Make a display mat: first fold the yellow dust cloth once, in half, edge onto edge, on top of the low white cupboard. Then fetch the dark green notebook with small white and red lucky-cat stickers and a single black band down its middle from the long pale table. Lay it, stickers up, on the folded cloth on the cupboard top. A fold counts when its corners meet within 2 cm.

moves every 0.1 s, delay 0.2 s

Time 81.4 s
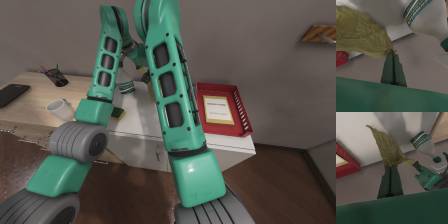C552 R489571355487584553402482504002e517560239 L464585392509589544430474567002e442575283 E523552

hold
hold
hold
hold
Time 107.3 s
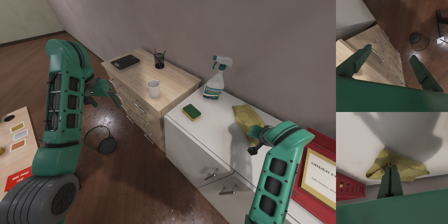C552 R610631311532585542420500560002e555619206 L428605341501600509400500506104e427586252 E523552

R517500480500504500500 B500500521
R516501481500504500500 B500500520
R516500481500504500500 B500500520
R515500482500504500500 B500500519
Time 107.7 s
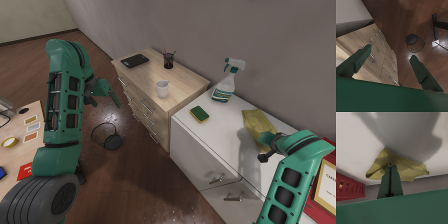C552 R618631302535585540424500565002e556621202 L428605341501600509400500506104e427586252 E523552

R514499483500504500500 B500500518
R514500483499504500500 B500500518
R513500483499503500500 B500500517
R512500484500503500500 B500500516
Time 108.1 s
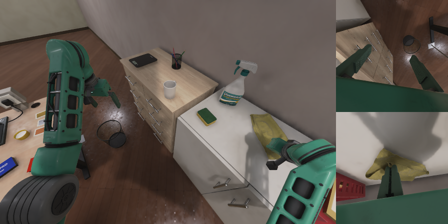C552 R624631294537585538428500570002e558623199 L428605341501600509400500506104e427586252 E523552

R511501485500503500500 B500500515
R510500486500503500500 B500500514
R509499487500503500500 B500500513
R508500487500503500500 B500500512
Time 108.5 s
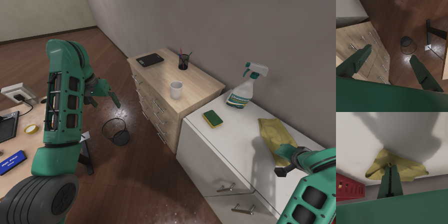C552 R629631287539585536432500573002e558624196 L428605341501600509400500506104e427586252 E523552

R508501488 B500500511
R507500490500502500500 B500500510
R506499491 B500500509
R506500492500502499500 B500500508
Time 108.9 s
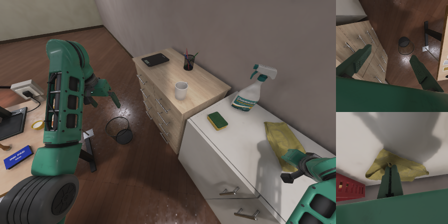C552 R633631282540585535434500575002e559624194 L428605341501600509400500506104e427586252 E523552

R505500492 B500500507
R504501493500501500500 B500500506
R503500495 B500500505
R502500497500501500500 B500500504
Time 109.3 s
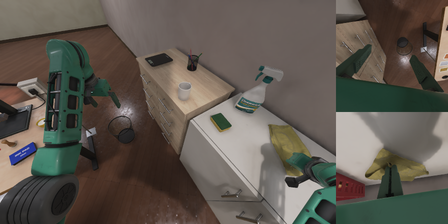C552 R635631278541584534436500577002e559625192 L428605341501600509400500506104e427586252 E523552

R502500498 B500500503
R501500498
hold
hold
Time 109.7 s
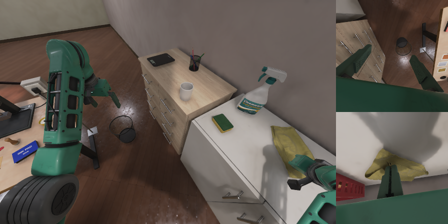C552 R636631277541584534437500577002e559625191 L428605341501600509400500506104e427586252 E523552

hold
R500500500500501500500
R500500499499505502500
R500500499499509504500
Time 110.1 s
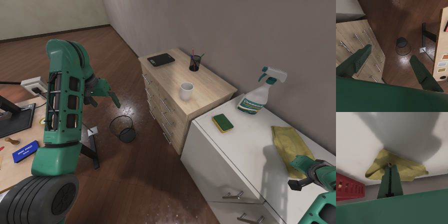C552 R636631277542584534437500577002e559625191 L428605341501600509400500506104e427586252 E523552

R500500499498513506500
R499501499498516507500
R499500499498518508500
R499501498498517508500
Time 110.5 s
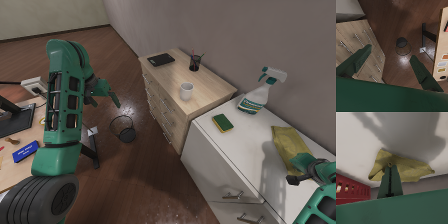C552 R636631276540588525452497587002e561622195 L428605341501600509400500506104e427586252 E523552

R499501498498516507500
R499501498498515506500
R499500498498514506500
R499500498498513506500
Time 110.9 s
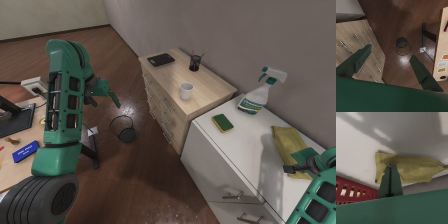C552 R635632275535593513474496597002e564618200 L428605341501600509400500506104e427586252 E523552

R499501498498513506500
R499501499499512505500
R499501499499511505500
R498501499499510505500
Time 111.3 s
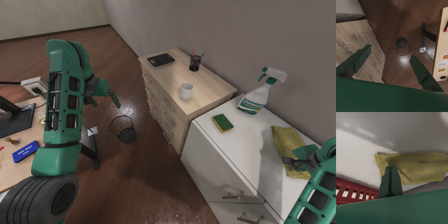C552 R635632275530595506491497600002e566615203 L428605341501600509400500506104e427586252 E523552

R498501499499509504500
R499500499499508503500
R499501499499507503500
R499501499499507503500
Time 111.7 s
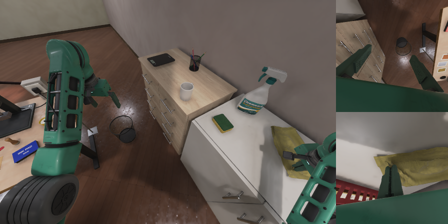C552 R634632274523597500506498600002e568611206 L428605341501600509400500506104e427586252 E523552

R499501499499505502500
R499501499499504502500
R498501499500503502500
R498501499500502501500
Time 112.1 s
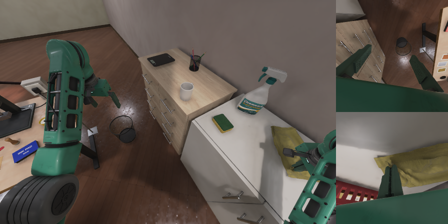C552 R634633274520598497514500599002e569610207 L428605341501600509400500506104e427586252 E523552

R499503499
R499504500
R498506500
R498508500
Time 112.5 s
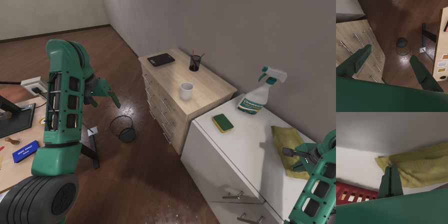C552 R633634274519598497516500599002e569610207 L428605341501600509400500506104e427586252 E523552

R498509500
R498507500500500500510
R499504499500500500507
R499501497500500500514
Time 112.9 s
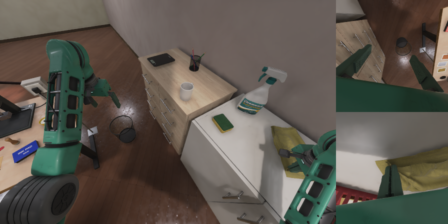C552 R632637274519598497516500599002e569613207 L428605341501600509400500506104e427586252 E523552

R499500496
R499499495500500500519
R499499496
R499499496500501500522
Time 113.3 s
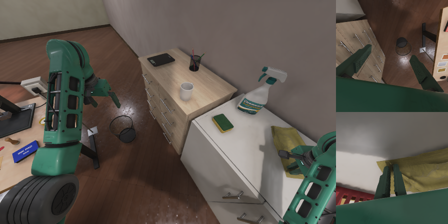C552 R632637273519598497516500599009e568614206 L428605341501600509400500506104e427586252 E523552

R499499496e501504499
R499499496e500504499
Re500502499
hold
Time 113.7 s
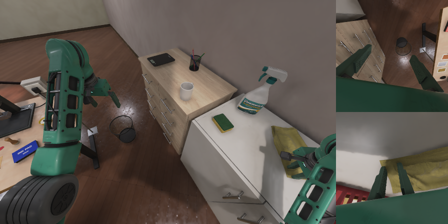C552 R632635271519598497517500599030e568615205 L428604341501600509400500506104e427585252 E523552

hold
hold
R500495499
R500488500
R500478500
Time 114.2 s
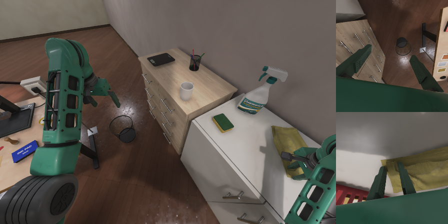C552 R632635271519598497517500599030e568615205 L428604341501600509400500506104e427585252 E523552

R500472500
R500470500
R500474500
R500483500
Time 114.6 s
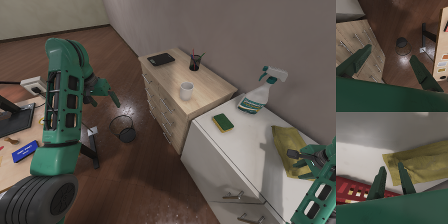C552 R632626270519598497517500599030e569607206 L428604341501600509400500506104e427585252 E523552

hold
hold
hold
R500498500e500496499 L500498500e500498500
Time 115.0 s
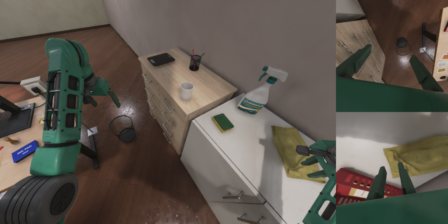C552 R632620270519598497517500599030e569603206 L428604341501600509400500506104e427585252 E523552

R500492500e500490499 L500492500e500493500
R500485500e500483500 L500485500e500485500
R500478500e500478500 L500478500e500478500
R500472500e501473501 L500472500e500472500
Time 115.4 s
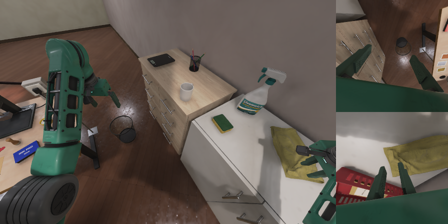C552 R632620270519598497517500599030e569603206 L428605341501600509400500506104e427586252 E523552

R500472500e501473501 L500471500e500472500
R500475500e501475500 L500475500e500475500
R500478500e500478500 L500479500e500478500
R500479500e500478500 L500479500e500478500
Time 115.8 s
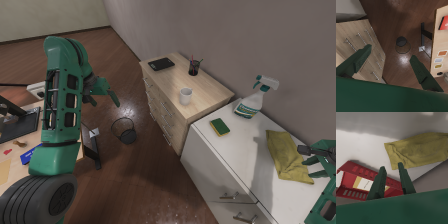C552 R632619270519598497517500599030e569602206 L428603341501600509400500506104e427584252 E523552

R500478500e500478500 L500478500e500478500
R500480500e500480500 L500480500e500481500
R500487500e499485499 L500487500e501487500
Re499493499 L500495500e501494500
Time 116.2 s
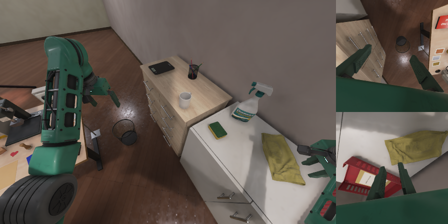C552 R632619270519598497517500599030e569603206 L428603341501600509400500506104e427585252 E523552

Le500499500
Re500500500 Le500500500
R500499500
hold
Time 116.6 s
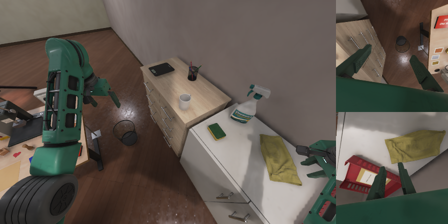C552 R632620270519598497517500599030e569602206 L428604341501600509400500506104e427585252 E523552

R498500501500498500500 L500501500
R491501503500494500500 L500503500
R483502507500490500500 L500506501
R476504510500485500500 L500508502
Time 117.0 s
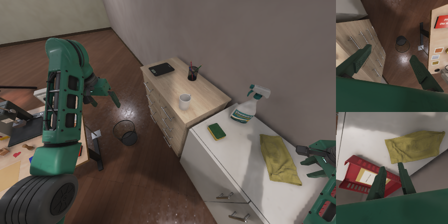C552 R631620271519598497515500599030e568602206 L428605341501600509400500506104e427585252 E523552

R471504512500482500500 L501510502
R469505512500481500500 L502511502
R470504511500482500500 L501511501
R470505512500482500500 L501511502
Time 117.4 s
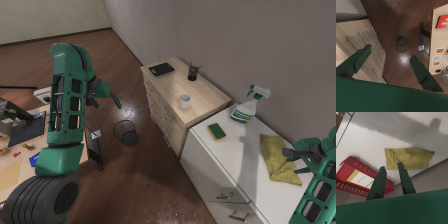C552 R620621275520598502492500600030e564605205 L428608342501600509400500506104e427588252 E523552

R469505512500481500500 L501511502
R469505512500481500500 L501511502e500503497
R470504512500481500500 L500511502
R470504512500481501500 L501511502
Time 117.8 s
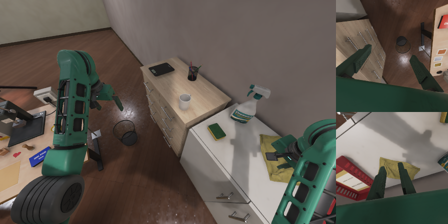C552 R606624281519598508462500593030e556609203 L429614343500600509400500506104e427592252 E523552

R470505512500481501500 L501512502
R470504512500482500500 L501511502e500504499
R469505512500482500500 L501511502e500502498
R469505512500481500500 L501510502e500502497
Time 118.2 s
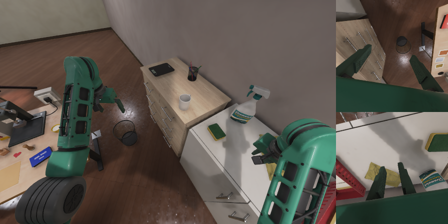C552 R593626286516598512439500579030e552612203 L429619344501600509400500506104e427595252 E523552

R469505512500481500500 L501511502e500505498
R470504512500481500500e495501501 L500511502e500507500
R469505512500481500500 L501511502
R469505512501481500500 L501510502
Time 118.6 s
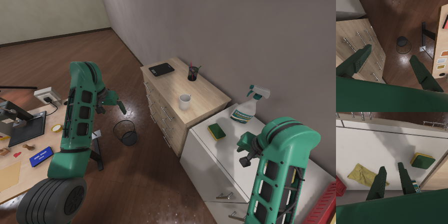C552 R582628291513598516422500562030e549612203 L430623344501600509400500506104e428595251 E523552

R469505512501482500500 L501511502
R470505512500481500500 L501512502
R471504511500482500500 L500510502
R475503510500485500500 L500509502
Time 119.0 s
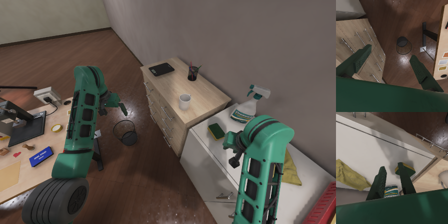C552 R569630296508598519408500539030e545613203 L430627345501600509400500506104e428598252 E523552

R481502507500489501500 L500507501
hold
R498501501500498500500
hold
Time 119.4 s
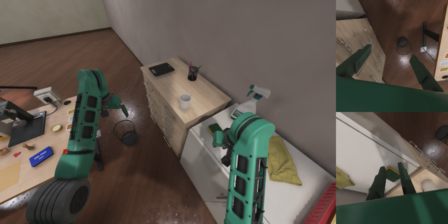C552 R560631299504598520402500519030e543613204 L430631346501600509400500506104e428600252 E523552

hold
L500500500 E504499
E523496
E554492
